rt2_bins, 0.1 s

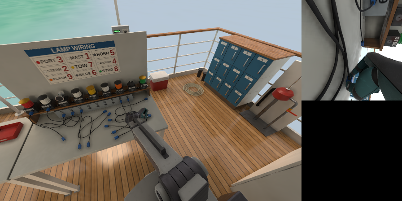R 601 -118 14, -25 -73 -64, 95 -33 0, 0, tips 14 38 121, 16 62 122, 7 33 80, -8 30 73, -16 31 63. Base. Camera 27 135 836, 64 -31 -71, -44 -90 0

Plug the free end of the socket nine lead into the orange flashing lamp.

0 129 129 134 128 128 130 255 128 128 128 128 128 128 128 128 127 128 128 127 128 128 127 128 128 128
